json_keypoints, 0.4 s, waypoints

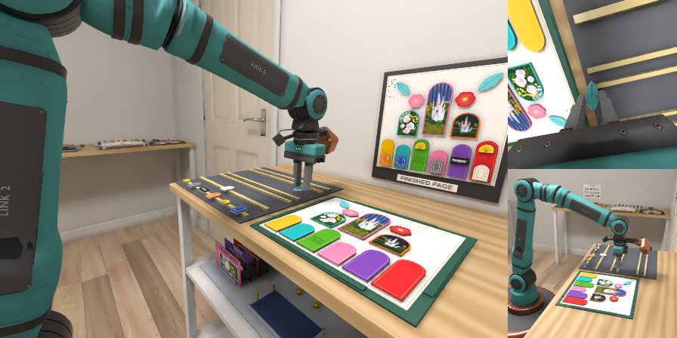R 557 -396 50, 1 1 -100, 58 82 1, 25. Base. Camera -111 -457 249, 93 29 -23, 30 -96 1
{"arm": {"points": [556.5, -397.4, 170.3, 544.3, -414.5, 50.1, 570.1, -378.0, 50.6]}, "base": [0.0, 0.0, 0.000]}

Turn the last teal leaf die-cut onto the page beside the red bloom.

{"arm": {"points": [488.0, -562.7, 171.9, 472.2, -574.7, 51.8, 504.2, -550.7, 51.9]}, "base": [0.0, -0.3, 0.000]}
